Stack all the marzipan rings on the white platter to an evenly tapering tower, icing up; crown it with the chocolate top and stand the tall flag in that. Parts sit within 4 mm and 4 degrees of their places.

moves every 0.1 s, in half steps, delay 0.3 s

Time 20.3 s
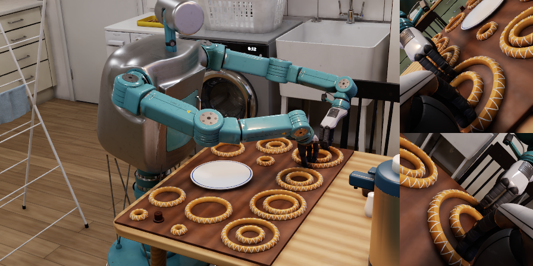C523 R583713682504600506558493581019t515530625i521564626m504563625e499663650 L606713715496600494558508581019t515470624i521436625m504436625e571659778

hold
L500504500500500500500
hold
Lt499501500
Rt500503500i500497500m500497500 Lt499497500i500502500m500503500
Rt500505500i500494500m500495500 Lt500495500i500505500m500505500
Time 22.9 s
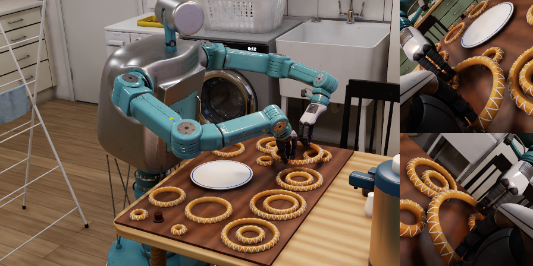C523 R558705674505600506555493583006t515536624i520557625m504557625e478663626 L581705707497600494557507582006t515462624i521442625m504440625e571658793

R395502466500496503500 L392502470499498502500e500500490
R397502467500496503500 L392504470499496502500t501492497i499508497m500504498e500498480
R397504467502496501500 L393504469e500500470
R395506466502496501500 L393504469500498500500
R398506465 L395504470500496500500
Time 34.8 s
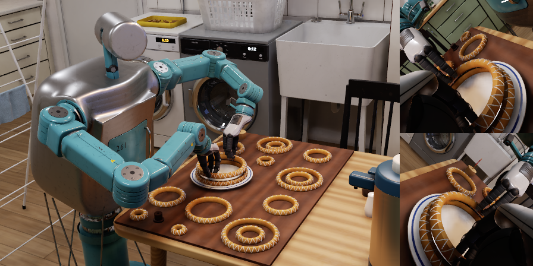C523 R499703654504600507550492586005t515540623i521560625m504560625e448666569 L518703687496600494552507585005t515462624i521442626m505441625e507647773

R500510500 L500510500
hold
hold
hold
Rt500506498i500496499m500497499 Lt500495499i500505499m500502500
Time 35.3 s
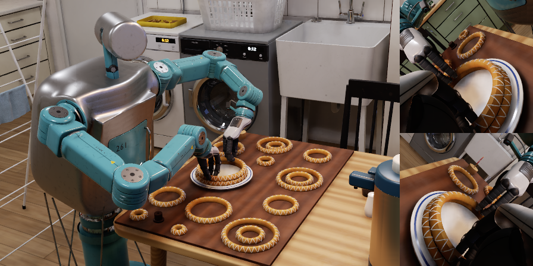C523 R499706654504600507550492586005t515540623i521560625m504560625e447668569 L518706687496600494551507585005t515462624i521442626m505441625e507648773

Rt500499500i500499500m500499500 L500498500t500501500i500501500m500501500
R500498500i500501500m500501500 Li500499500m500499500
R498496499t500499500i500502500m500502500 L500496500t500502500i500498500m500498500
R499480494t500498500i500502500m500503500 L501480496t500502500i500498500m500497500
R502464484t500497500i500503500m500503500 L504464485t500503500i500497500m500497500
R508466453t500494500m500502500 L508468453t500505500i500496499m500496500
R513478420t500494500i500501500 L512480418t500505500m500498500e553526437
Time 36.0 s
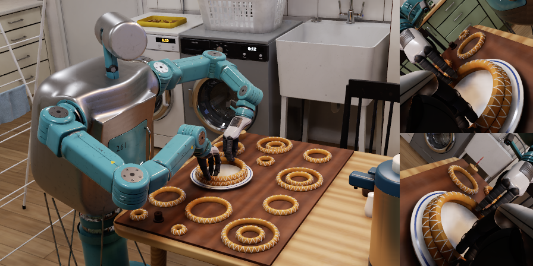C523 R498704653504600506550492586010t515538624i521563625m504562626e447667569 L518704687496600494552507585010t515464624i521440626m505439625e507647773

R518490401i500499500 L516490399e562528419
R517496398t500497500m500499499 L517494395
R516500397 L516500397
R517502395t500499501 L516502394
R519506396 L516504394i500501500
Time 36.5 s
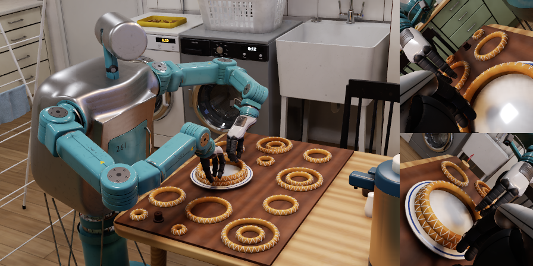C523 R502699633504600507550492586018t515531624i521564625m504564626e440663559 L522699667496600494552507585019t515470624i521436625m505436625e520653756

R517506398 L517506395
R517506398e477490485 L516508397
R517508398 L514508395
R517510398 L517510395
R517512398 L517514395e498500393
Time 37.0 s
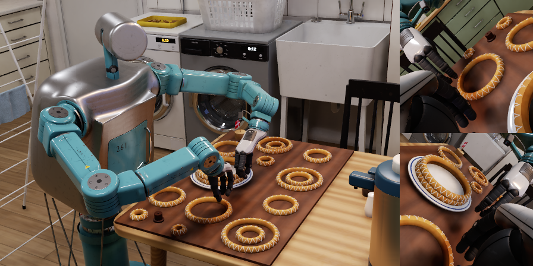C523 R507700605504600507550492586018t515530625i521563625m504563625e431662552 L527700638495600495552507585018t515470624i521437625m505436625e529658729

R519512399 L517514395
R518514401 L516514397
R515516411 L514516405
R514518422 L515518418
R512520444 L510520440
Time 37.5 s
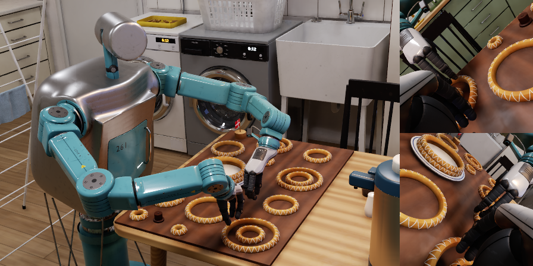C523 R512703578504600507550492586018t515530625i521563625m504563625e431661552 L531703610495600495552507585018t515470624i521437625m505436625e527659699

R508518463 L507522458
R505512481 L504514478
hold
hold
hold
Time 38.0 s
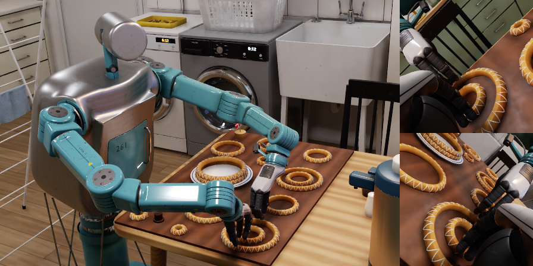C523 R515708564504600507550492586018t515530625i521563625m504563625e436661556 L533708595496600494552507585018t515470624i521437625m505436625e520658680

hold
hold
L502500501
hold
hold
hold
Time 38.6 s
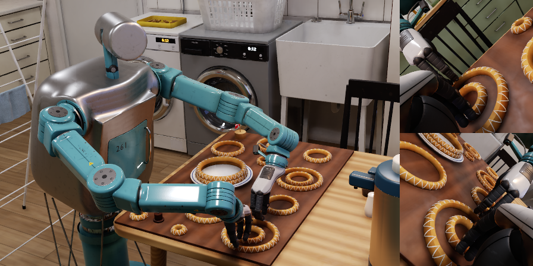C523 R515708564504600506550492586018t515530625i521563625m504563625e436661556 L534708595496600494552507585018t515470624i521437625m505436625e520659681

R500510500 L500512500
R500522500 L500522500
R500526500 L500526500
R500520500 L500520500
R500512500 L500512500
hold
